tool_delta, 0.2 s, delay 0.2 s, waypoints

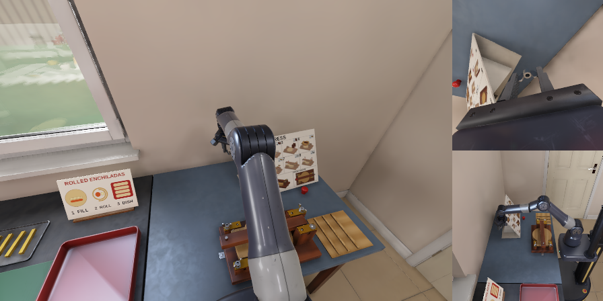R 17 559 711, 9 98 19, -90 -1 43, 39. Base. Camera 1566, 0 61 79, 100 0 0

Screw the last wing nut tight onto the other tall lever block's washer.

R534468477500501499490 B500500500
